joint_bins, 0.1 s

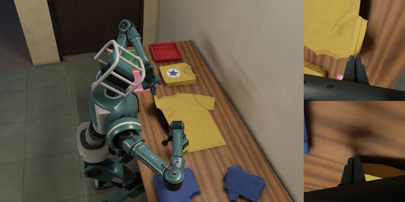R joints 93 65 -93 137 -98 86 -137, 345 -224 45, 16 -1 -99, -49 87 -8, 2. L joints 148 42 -120 142 -68 68 -2, 294 144 149, 24 0 -97, -97 0 -24, 3. Torso joints 254. Base. Camera -114 -1090 1384, 22 67 -71, 96 -26 5

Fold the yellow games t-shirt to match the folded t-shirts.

129 126 129 123 133 130 126 0 124 128 128 118 134 133 117 12 128 128 128 128
